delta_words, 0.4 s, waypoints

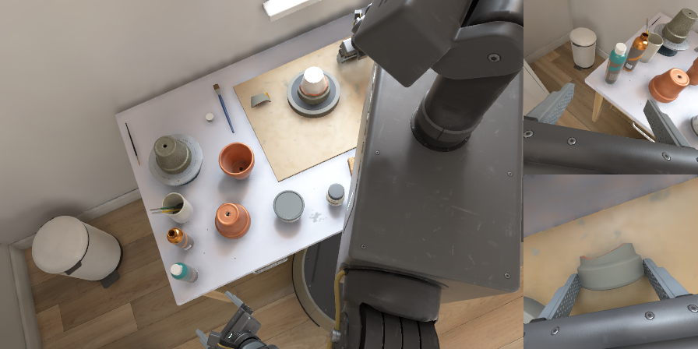R 186 1186 881, -10 95 30, 95 0 32, 89. L -224 999 20, -62 61 49, 62 0 79, 100. Base. Camera 1212, -10 93 35, 99 11 0

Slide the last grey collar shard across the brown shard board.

R right 29 up 4 near 156 tipaway 0 close 10 L right 0 B500500500
